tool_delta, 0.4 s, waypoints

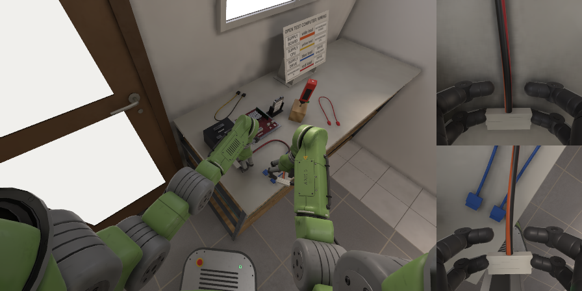R 261 657 309, 0 100 0, 93 0 -37, 31, tips 18 -23 130, 18 23 130, -18 31 132, -18 -31 132. L 102 737 427, 1 100 0, 52 0 -86, 31, tips 18 23 131, 18 -24 130, -18 -32 132, -18 31 132. Base. Camera 1588, 0 81 58, 100 0 0

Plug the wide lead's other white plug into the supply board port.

R500500500i500500500m500466481r500535480 L499501493t500500500i500500500m500536482r500465481 B500500500
